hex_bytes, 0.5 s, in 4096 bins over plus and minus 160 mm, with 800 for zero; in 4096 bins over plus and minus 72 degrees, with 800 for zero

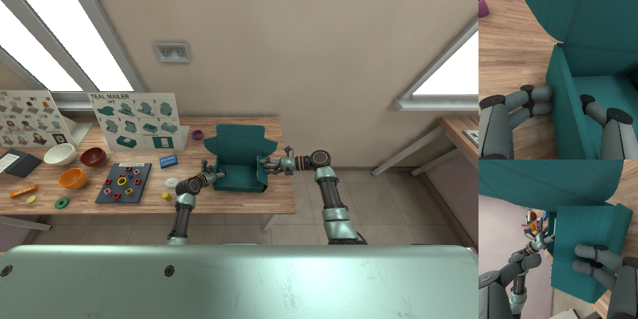R 97 612 355, -90 41 15, 43 89 12, 43, tips 0 -31 130, 12 30 131, -12 27 130. L -107 716 398, 38 62 69, 93 -24 -29, 14, tips 0 15 128, 12 -16 128, -12 -16 129. Base. Head 0 57. Camera 738, 0 84 54, 100 0 0

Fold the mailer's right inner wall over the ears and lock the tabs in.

8077D77B29017CE80DA2D8008008008008008008008258097FB8017FE800800800E2B800800800800800800800800800800800800800800
